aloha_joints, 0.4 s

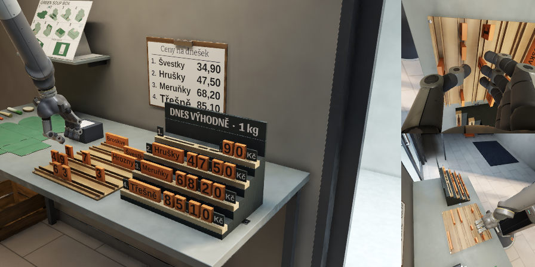R joints -37 28 -19 135 36 12 -34, 462 128 987, 18 3 -98, 95 23 18, 19, tips 0 -6 173, 30 39 178, 0 36 178, -30 37 178. Torso joints 902. Camera -56 -1275 1517, 61 71 -34, 76 -65 0
[-0.643, 0.482, -0.337, 2.352, 0.621, 0.217, -0.594, 0.13, 0.000, -0.006, 0.173, 0.030, 0.039, 0.178, 0.000, 0.036, 0.178, -0.030, 0.037, 0.178, 0.902]

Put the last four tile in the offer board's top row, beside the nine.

[-0.705, 0.556, -0.233, 2.346, 0.709, 0.131, -0.496, 0.12, 0.000, -0.007, 0.174, 0.030, 0.038, 0.178, 0.000, 0.036, 0.178, -0.030, 0.037, 0.178, 0.902]
